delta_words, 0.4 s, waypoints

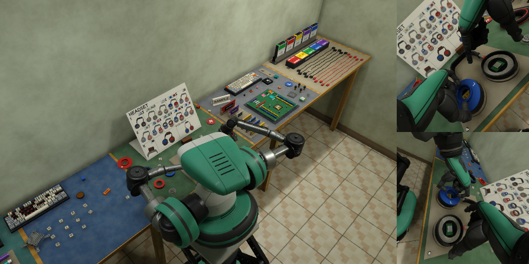R 77 1358 1239, -1 100 -1, -98 -1 -22, 72, tips 15 -12 123, 15 106 124, 6 43 74, -10 40 66, -21 40 59. L -11 1394 1145, 0 100 6, 46 5 -88, 26, tips 15 -19 107, 16 -75 108, 6 -45 63, -10 -43 56, -22 -42 51. Base. Camera 1426, 0 70 72, 100 0 0

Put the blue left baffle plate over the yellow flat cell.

R right 0 close 1t500501500i500500500m500500500r500500500l500500500 L down 14 close 15t500493498i501508498m500500500r500501500l500500500 B500500500
